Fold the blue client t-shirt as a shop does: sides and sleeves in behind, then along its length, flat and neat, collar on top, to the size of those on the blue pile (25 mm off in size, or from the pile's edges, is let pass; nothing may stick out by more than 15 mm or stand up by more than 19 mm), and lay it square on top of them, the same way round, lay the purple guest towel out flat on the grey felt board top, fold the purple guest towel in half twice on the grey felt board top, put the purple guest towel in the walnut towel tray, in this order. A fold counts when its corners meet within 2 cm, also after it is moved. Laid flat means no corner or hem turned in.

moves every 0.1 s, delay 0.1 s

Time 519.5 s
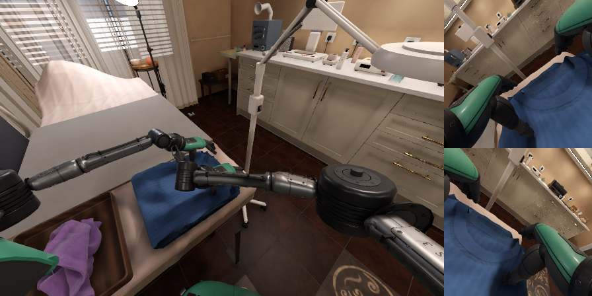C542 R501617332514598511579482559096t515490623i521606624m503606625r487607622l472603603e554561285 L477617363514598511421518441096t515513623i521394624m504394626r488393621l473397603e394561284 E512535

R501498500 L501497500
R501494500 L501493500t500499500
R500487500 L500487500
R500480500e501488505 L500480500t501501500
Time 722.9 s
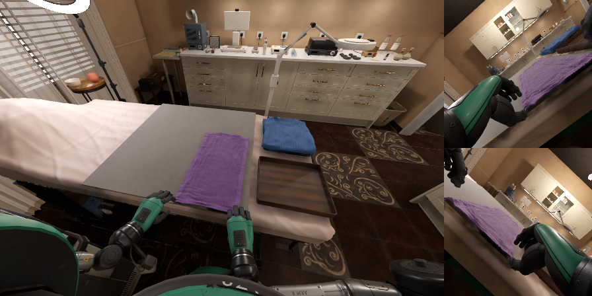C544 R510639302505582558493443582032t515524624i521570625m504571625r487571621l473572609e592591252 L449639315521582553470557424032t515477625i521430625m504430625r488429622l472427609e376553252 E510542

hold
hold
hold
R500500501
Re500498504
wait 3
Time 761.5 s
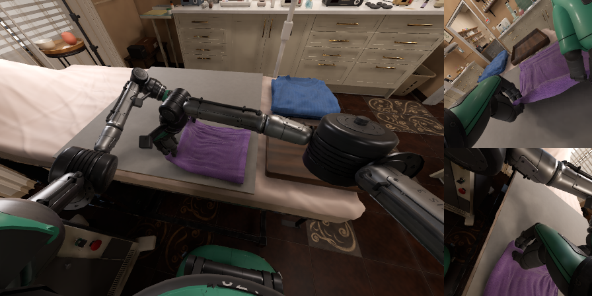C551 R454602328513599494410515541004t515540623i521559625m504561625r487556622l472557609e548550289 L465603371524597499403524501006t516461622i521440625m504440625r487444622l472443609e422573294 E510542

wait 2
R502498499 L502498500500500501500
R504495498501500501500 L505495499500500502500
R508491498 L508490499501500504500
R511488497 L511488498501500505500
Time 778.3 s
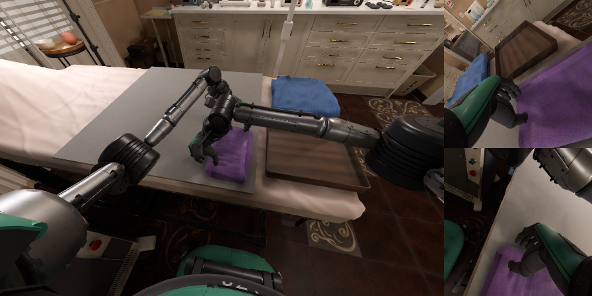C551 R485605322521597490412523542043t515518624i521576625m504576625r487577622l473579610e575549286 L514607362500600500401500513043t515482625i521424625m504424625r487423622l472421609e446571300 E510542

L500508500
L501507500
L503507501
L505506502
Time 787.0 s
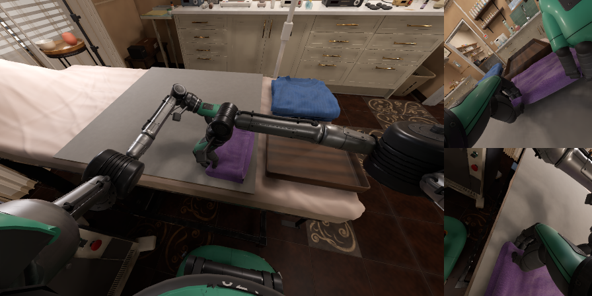C551 R488611322524596488413527542011t516537622i521563625m504563624r487563622l472563610e576552286 L498612365535594495407535512009t516461621i521437624m504435624r487438622l472436609e436577295 E510542

Rt500506499r500496499l500498500 Lt500494499i499506499m500503500
R502502499t500503500i500496499m501498500 Lt500496499i500505499
Rt500504499i500495499 Lt500493498i500506498m500503499r500501500
Rt501511496i499491497m500496499r500497500l500499499 Lt501489496i500509498m501505499r500502500l500501500
Rt501513495i499490497m500495498 Lt500488496
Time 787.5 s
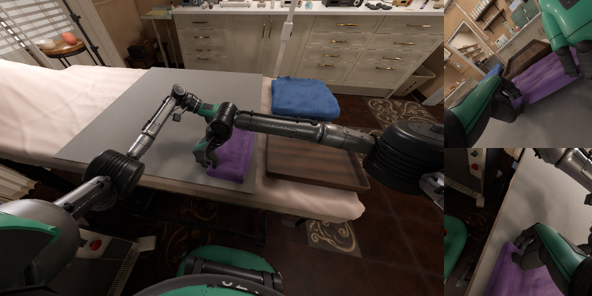C551 R488611322524596488413527542010t516537623i521562625m504562625r487560622l472560609e575552286 L498612365536593495408536513009t517461622i521438625m504437625r487440622l472438609e436578294 E510542

Rt501514495l500499500
R502503499 Li499509497m500505498r500502500l500501500
Lt500487495l500502500
Ri500490497m500495499r501497499 Lm500505498
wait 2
Rl500499500
Rt502514495
Li500509497
hold
Rr500497499
Ri499490497 L501501500
R502500499499500499500 L501499500500500500500
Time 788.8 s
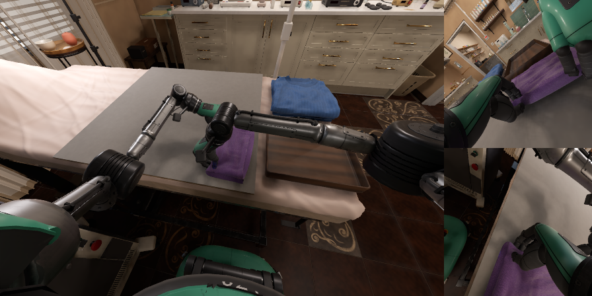C551 R488611322524596488413527542009t515537623i521561625m504561625r487559622l472558609e576552286 L498612365536593495408536513007t517461622i521439625m504438625r487442622l472441609e436578295 E510542

R503497499499500498500 L501497500
R503492499499500498500 L501492500500500499500
R502488499499500498500t502515495i500490497m501495499 L502488499500500498500m500505499
R502483500498500497500r500498500l500499500 L503484499499500498500
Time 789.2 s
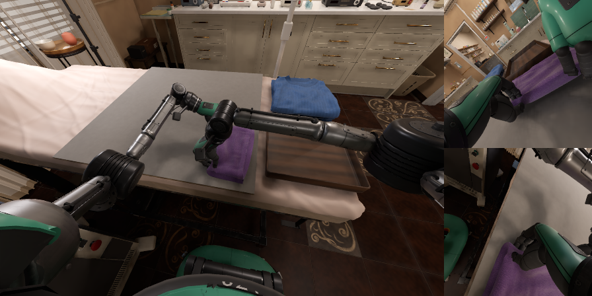C551 R489609321526596488414529541007t515538623i520560625m504560624r487558622l472558609e575551286 L499610364536593495408537513006t517460622i521439625m504438625r487442622l472441609e436577294 E510542

R502480500498500496500i500490497 L504481499499500498500i499510497r500501499
R503479500t502516494r500498500l500499500 L505479499500500498500t500487495m500505498l500501500
R504480499499500497500i500489497m500495498r500498500 L506480499500500498500
R506481499l500499500 L507480499r500501500
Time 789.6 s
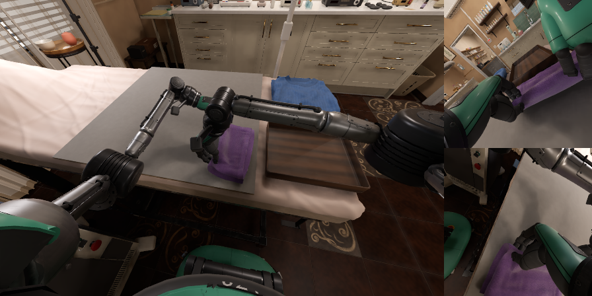C551 R490602321530594486415533541007t515538623i521560625m505559625r487556622l472557609e574547287 L500603364539592494409539512006t517460622i521439625m504439625r487443621l472441609e435577295 E510542

R507481498499500498500e504487501 L508481498
R508481498r500498499 L509481498
R508482497499500499500m500495498l500499500 L509482498
R509483498499500499500 L508484498
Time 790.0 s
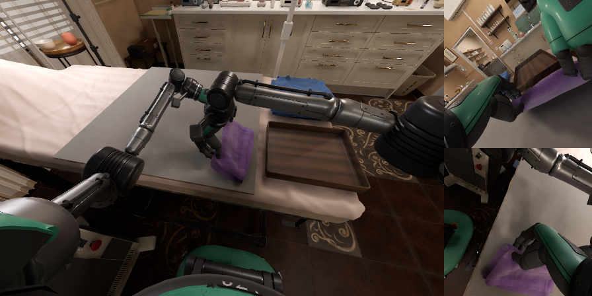C551 R493594321533593485416536540007t516537623i522559625m504559625r487556622l472556609e576542288 L503595363540591494409540512005t516460622i521439625m504439625r487444621l472442609e436576296 E510542

R508486498 L507486498
R506489499t502517493 L506489499
R504493499499501499500i499489496 L505492499
R502496499
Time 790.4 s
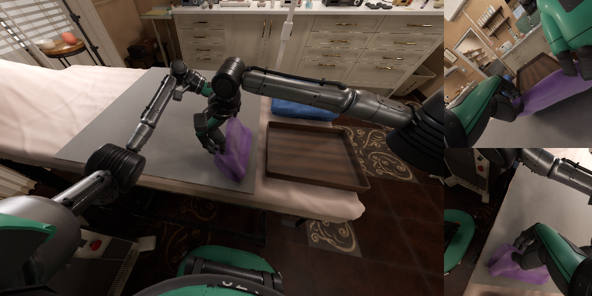C551 R496588320533593484416537540007t516537623i522559625m504559625r487555622l472556609e578540287 L506589363540591494409540512005t516460622i521439625m504439625r487444621l472442609e437574297 E510542

hold
hold
hold
hold
R500498499 L500497500
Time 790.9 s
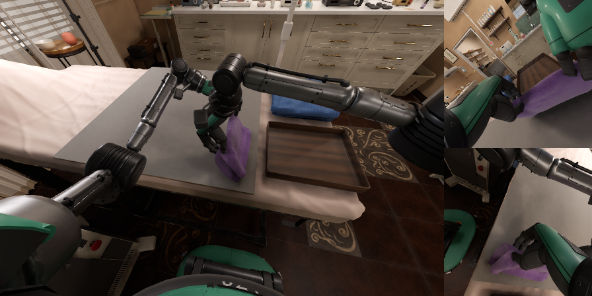C551 R496587320534593483417538540007t516537623i522559625m504559625r487555622l472556609e578539287 L507588362540591494409540512005t516460622i521439625m504439625r487444621l472442609e438574297 E510542

R500492499501500500500e498504497 L500490500501500500500e500492499
R500482499e495504494 L500481500e504482497
R499474499e492500492 L500473499e507474496
R499473498e491495492 L500472498e508472496
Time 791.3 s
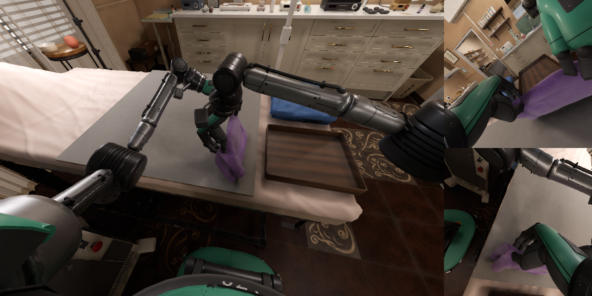C550 R497586321534593484417537541007t516537623i522559625m504559625r487555622l472556609e578544287 L507587364540591495409540513005t516460622i521439625m504439625r487444621l472442609e438575298 E510542

R499477499e492492492 L500476499e506473496
R500480500e493490492 L500480501e506474496
R500482501e493490492 L500483501e506475496
R500482500e492492492 L500482500e506475496
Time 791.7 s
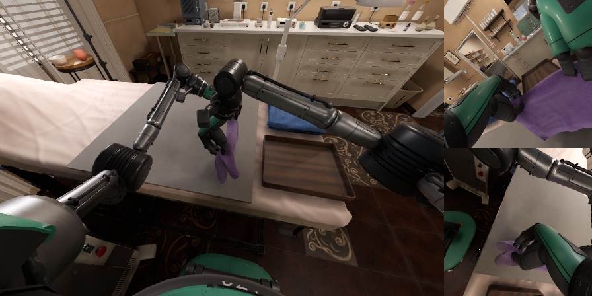C548 R498586325534593484417537541007t516537623i522559625m504559625r487555622l472556609e576551288 L508587368540591495409541513005t516460622i521439625m504439625r487444621l472442609e442574301 E510542

R500484499e492494491 L500485500e507475496
Re492499492 Le507480496
hold
hold
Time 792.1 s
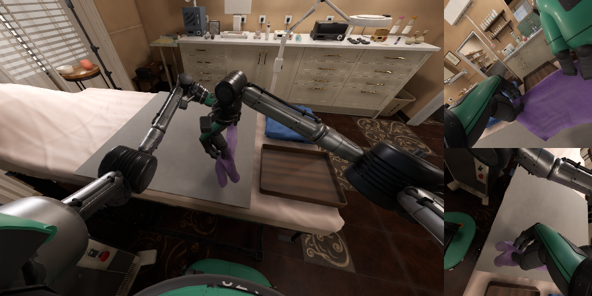C546 R498590329534593484417537541007t516537623i522559625m504559625r487555622l472556609e573558289 L509591372540591494409541513005t516460622i521439625m504439625r487444621l472442609e446573303 E510542

hold
R500498501
hold
hold
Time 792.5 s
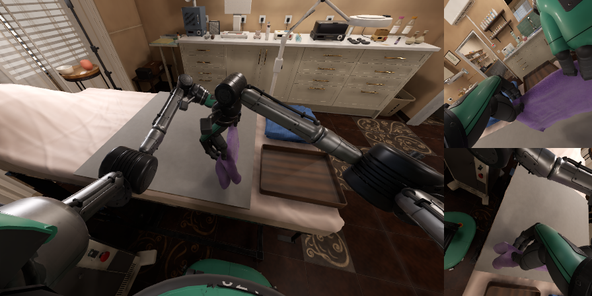C546 R498590329534593484417537541007t516537623i522559625m504559625r487555622l472556609e573558288 L509592371540591494409540513005t516460622i521439625m504439625r487444621l472442609e446573302 E510542

R500499499
hold
hold
hold
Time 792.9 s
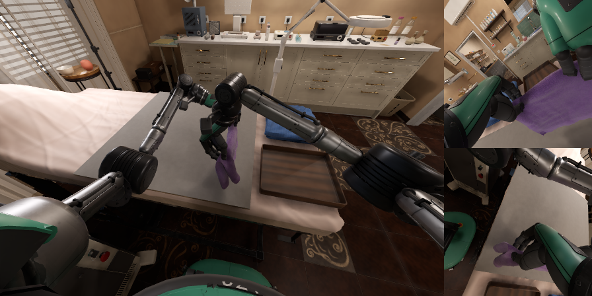C546 R498590329534593484417537541007t516537623i522559625m504559625r487555622l472556609e573558288 L509591371540592494409540513005t516460622i521439625m504439625r487444621l472442609e446573303 E510542

hold
hold
hold
hold
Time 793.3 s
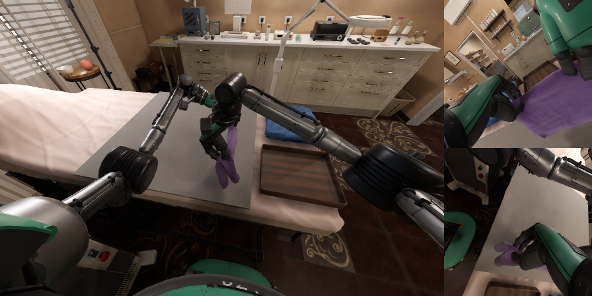C546 R498590329534593484417537541007t516537623i522559625m504559625r487555622l472556609e573558288 L509591371540592495409540513005t516460622i521439625m504439625r487444621l472442609e446573303 E510542

hold
hold
hold
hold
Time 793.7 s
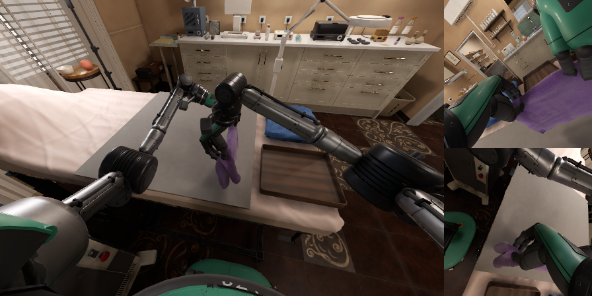C546 R498590329534593484417537541007t516537623i522559625m504559625r487555622l472556609e573558288 L509591371540591494409540513005t516460622i521439625m504439625r487444621l472442609e446573303 E510542

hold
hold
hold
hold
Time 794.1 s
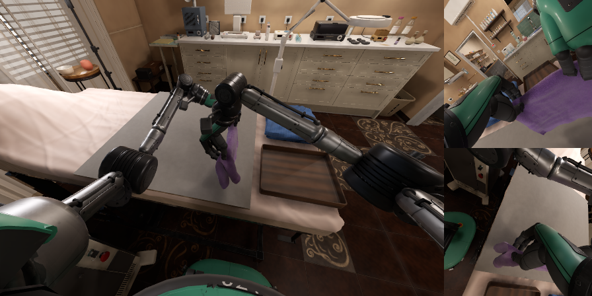C546 R498590329534593484417537541007t516537623i522559625m504559625r487555622l472556609e573558288 L509591371540592494409540513005t516460622i521439625m504439625r487444621l472442609e446573303 E510542

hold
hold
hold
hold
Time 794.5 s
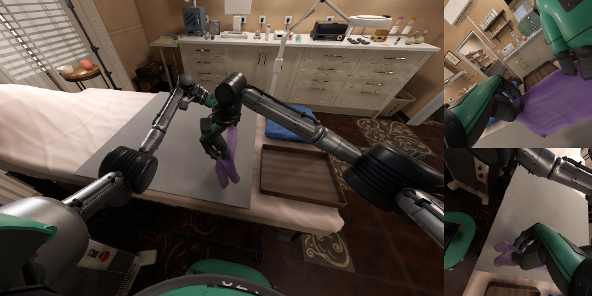C546 R498590329534593484417537541007t516537623i522559625m504559625r487555622l472556609e573558288 L509591371540592495409540513005t516460622i521439625m504439625r487444621l472442609e446573303 E510542

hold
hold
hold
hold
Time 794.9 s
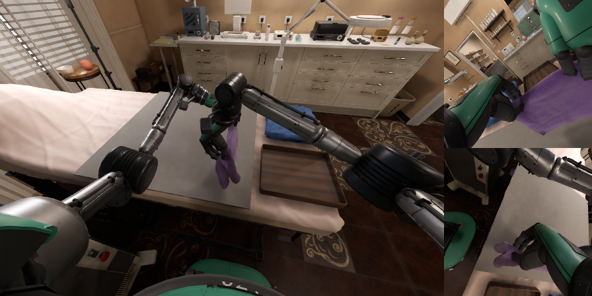C546 R498590329534593484417537541007t516537623i522559625m504559625r487555622l472556609e573558288 L509591371540591495409540513005t516460622i521439625m504439625r487444621l472442609e446573303 E510542

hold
R501499499500498499500 L499499500500498500500
R503499499499495499500 L497499500500495499500e491507496
R506499499499493499500 L495499501500493499500
